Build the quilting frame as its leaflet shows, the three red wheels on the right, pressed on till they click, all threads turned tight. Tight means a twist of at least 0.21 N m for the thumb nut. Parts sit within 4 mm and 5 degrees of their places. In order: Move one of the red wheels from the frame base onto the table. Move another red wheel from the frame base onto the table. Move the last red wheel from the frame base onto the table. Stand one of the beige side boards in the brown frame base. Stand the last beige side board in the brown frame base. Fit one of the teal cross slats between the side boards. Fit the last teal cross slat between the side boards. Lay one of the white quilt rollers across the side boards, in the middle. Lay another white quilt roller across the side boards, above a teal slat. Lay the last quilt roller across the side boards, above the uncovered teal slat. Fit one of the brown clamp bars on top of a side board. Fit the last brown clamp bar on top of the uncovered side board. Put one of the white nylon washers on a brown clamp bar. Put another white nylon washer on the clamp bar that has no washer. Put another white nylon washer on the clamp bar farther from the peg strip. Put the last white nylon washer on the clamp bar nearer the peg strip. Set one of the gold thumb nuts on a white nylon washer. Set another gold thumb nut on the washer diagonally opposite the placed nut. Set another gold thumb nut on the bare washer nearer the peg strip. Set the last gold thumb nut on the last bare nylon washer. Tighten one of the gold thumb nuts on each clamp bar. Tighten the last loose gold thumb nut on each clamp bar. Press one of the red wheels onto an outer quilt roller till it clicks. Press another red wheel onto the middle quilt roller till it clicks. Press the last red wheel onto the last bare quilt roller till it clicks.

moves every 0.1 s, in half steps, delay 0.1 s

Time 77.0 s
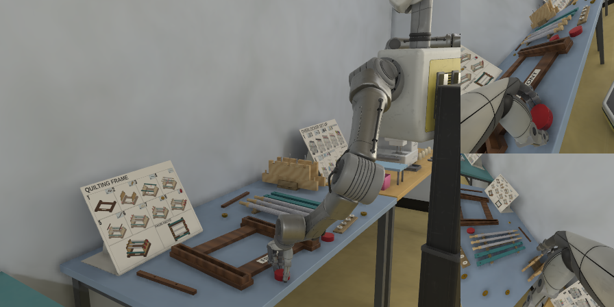C513 R660552777500600500402500520104t509490633i525612635m506613635r489613631e758500725 L538681590500600500526500403058t512487634i526413636m507413636r489454563e574576505

L502482499r500501505
L501470497r500502504
L501456497
L499450498
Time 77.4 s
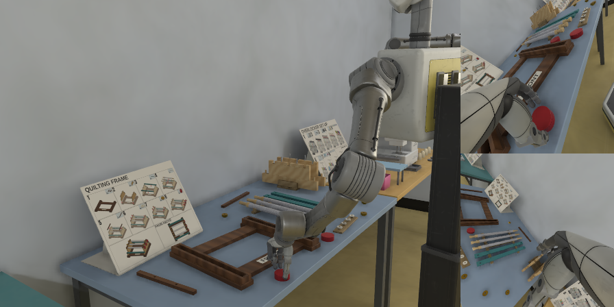C513 R660552777500600500402500520104t509490633i525612635m506613635r489613631e758500725 L538677591500600500526500403058t513486634i525412636m507412636r489456570e573574504

L499454498
L501470497
L500486500
hold
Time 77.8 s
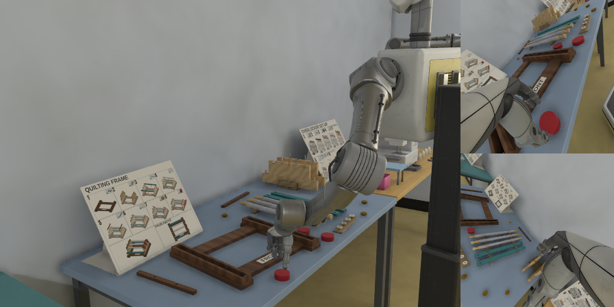C513 R660552777500600500402500520104t509490633i525612635m506613635r489613631e758500725 L538668590500600500526500403058t513486634i525412636m507412636r489457571e573569501

hold
L501498497
hold
Lt499504501i500494501m500498500r500501503
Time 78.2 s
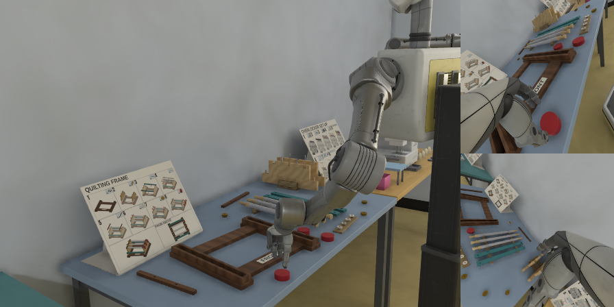C513 R660552777500600500402500520104t509490633i525612635m506613635r489613631e758500725 L538668590500600500526500403058t513486634i525412636m507412636r489457571e572568501

Lt498512501i500488501m500490500r499501520
Lt497519500i499481500m500482500r498478550
Lt497519498i499483498m499480499r498449555
Li500489498m499486499r500437536
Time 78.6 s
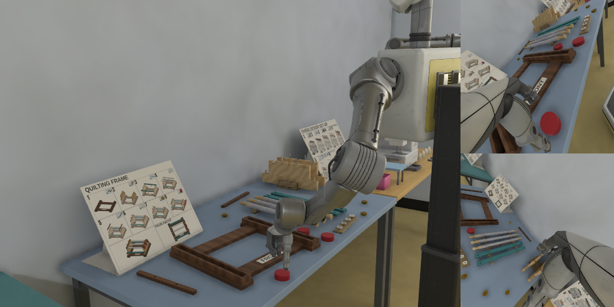C513 R660552777500600500402500520104t509490633i525612635m506613635r489613631e758500725 L538668590500600500526500403090t510502635i525395636m507398636r488449611e572568501

Li500495499r501452509
hold
Lr501491498
B501499500
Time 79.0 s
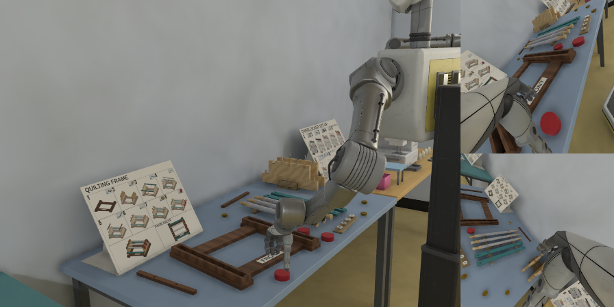C513 R660552777500600500402500520104t509490633i525612635m506613635r489613631e758500725 L538668590500600500526500403104t509510633i525387635m506388635r488390632e572568501

Lr500498500 B507495502
B515489504
B524482506
B533476507
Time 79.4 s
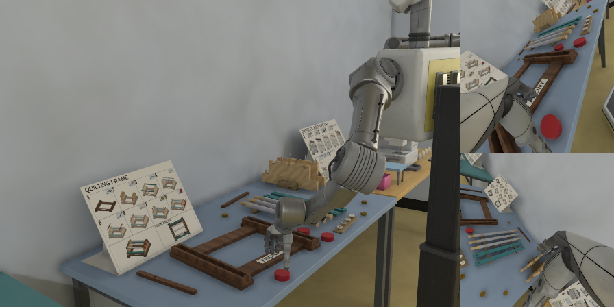C513 R659551780500600501402500519104t509490633i525612635m506613635r489613631e757500729 L538668593500600501527501404104t509510633i525387635m506388635r489387631e573568504

B541471509
B547467511
B552463512
B554461512
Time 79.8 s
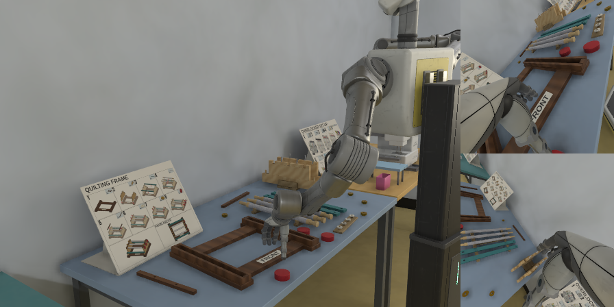C513 R653552803500600500401500516104t509490633i525612635m506613635r489613631e753500751 L537668613500600500529500404104t509510633i525387635m506388635r489387631e574568521

B556460513
B556460513
B555460513
B552463512
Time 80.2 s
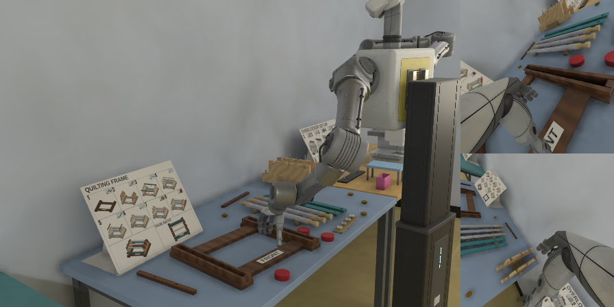C513 R644552832500600500401500513104t509490633i525612635m506613635r489613631e745500783 L535668637500600500533500406104t509510633i525387635m506388635r489387631e576568547

B547467511
B540471509
B532476507
L501500493 B524482506
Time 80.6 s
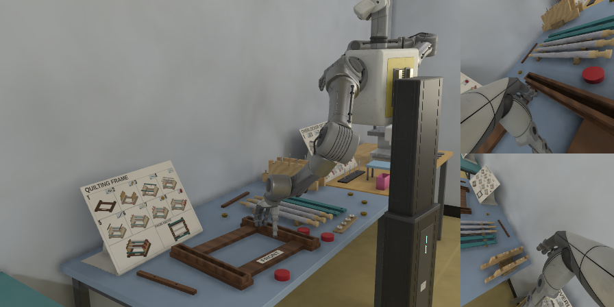C513 R635552855500600500400500510104t509490633i525612635m506613635r489613631e739499810 L533668657500600500536500407104t509510633i525387635m506388635r489387631e577568568

B515489504
hold
hold
hold
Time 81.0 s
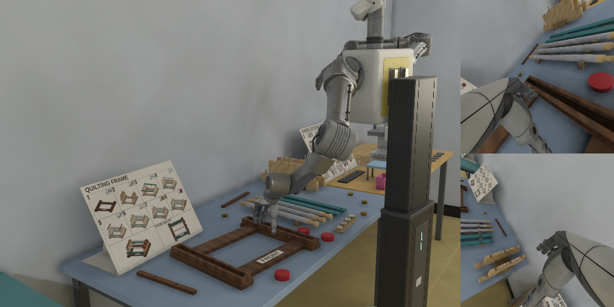C513 R633552861500600500400500509104t509490633i525612635m506613635r489613631e736499819 L533668662500600500536500407104t509510633i525387635m506388635r489387631e577568576

hold
hold
hold
hold
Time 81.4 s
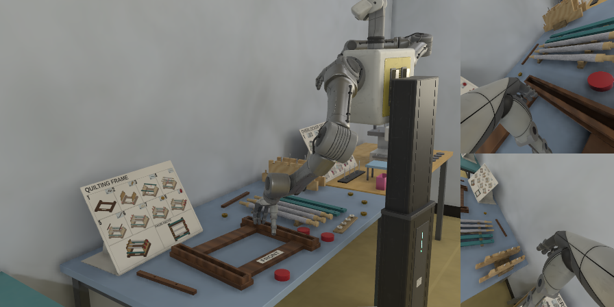C513 R633552860500600500400500509104t509490633i525612635m506613635r489613631e736500820 L532668661500600500536500407104t509510633i525387635m506388635r489387631e577568576

hold
hold
L505492513t501496501i500502501m500503501r500502500
L511484537t501492501i500506501m500507501r500506500
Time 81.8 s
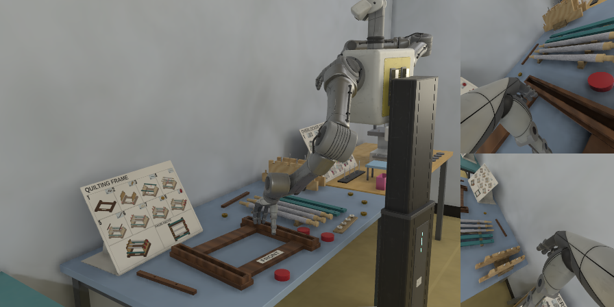C513 R633552860500600500400500509104t509490633i525612635m506613635r489613631e736500820 L533668661500600500536500407104t509510633i525388635m506388635r489387631e577568576

R500500500 L518476564t502490500i500508500m500509500r500509500
L524470583500502500500t502490500i500509500m500510500r500510500
L527466595500510500500t502490500i500509500m500510500r500510500
L528466599500516500500t502490500i500510500m500511500r500510500
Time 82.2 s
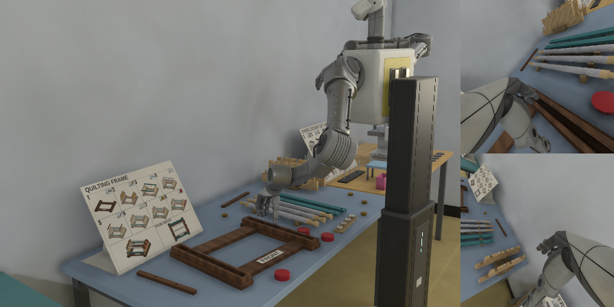C513 R633552860500600500400500509104t509490633i525612635m506613635r489613631e736500820 L536664674500600500536500407086t511499634i525397636m506397635r489396631e578575580

L527468601502518499500t502489500i500511500m500511500r500510500
L528472603502518499500t502489500i500510500m500511500r500511500
L528472603502520499500t502489501i500510500m500511500r500511500
L528472603500520500500t501491501i500510500m500511500r500511500
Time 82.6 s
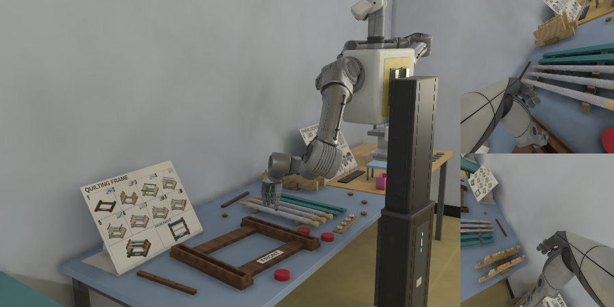C513 R633552860500600500400500509104t509490633i525612635m506613635r489613631e736500820 L542657698500600500523500403056t513484634i525412636m506413636r489411631e570585590

L528474603500520500500t501491500i500511500r500511500
L528476603502520499500t500497500i500506500m500505500r500505500
L529476605501520497500t501496500i500505500m500504500r500504500
L527476606501518497500t500496499i500503499m500503499r500502500
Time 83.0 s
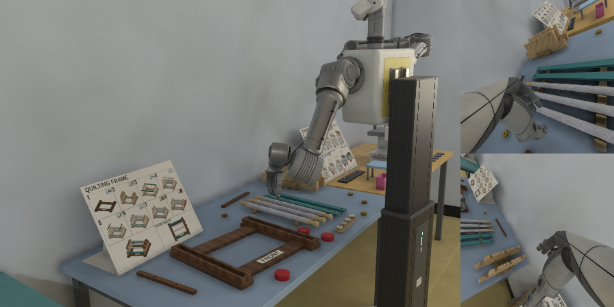C513 R633552860500600500400500509104t509490633i525612635m506613635r489613631e736500820 L547652717499600500510500401037t514475634i525423636m506423636r489423631e559595606

L526478604502518499500t500499500i500502500m500502500
L526478604502520499500t500499500
L528478603502520499500t500501500
L526478604502518499500
